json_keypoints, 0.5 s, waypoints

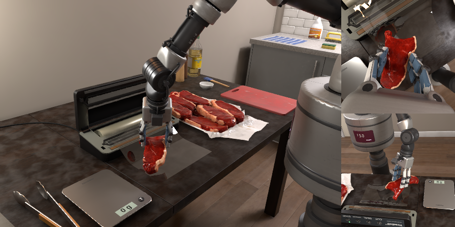R 496 306 865, 24 -24 -94, -71 -70 0, 64. Camera -114 953 1342, 60 -70 -40, -75 -66 5
{"arm": {"points": [467.6, 334.1, 978.2, 526.1, 335.0, 865.4, 466.5, 276.0, 865.1]}}

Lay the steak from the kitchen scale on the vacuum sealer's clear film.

{"arm": {"points": [476.3, 257.4, 958.0, 529.3, 236.8, 844.5, 452.9, 204.8, 844.8]}}
